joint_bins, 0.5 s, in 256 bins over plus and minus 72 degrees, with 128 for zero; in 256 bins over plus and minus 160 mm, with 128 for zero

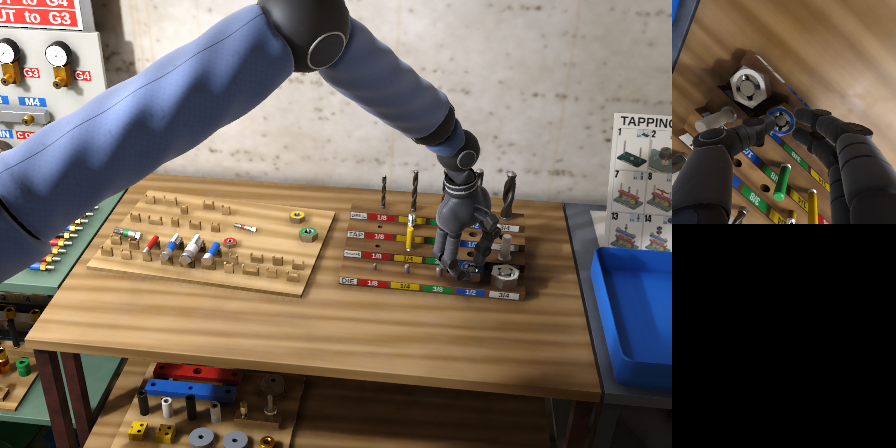R joints 26 122 -96 75 -26 30 -12, -5 -1187 59, -5 -21 -98, 16 96 -21, 22, tips 0 -23 176, 15 22 177, -15 22 178. Torso joints 663. Base. Camera -827 -118 967, 64 -56 -53, -66 -76 1

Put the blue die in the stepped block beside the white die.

128 127 127 128 128 127 128 12 128 128 128 128 128 128 128 128 128 128 128 128 128
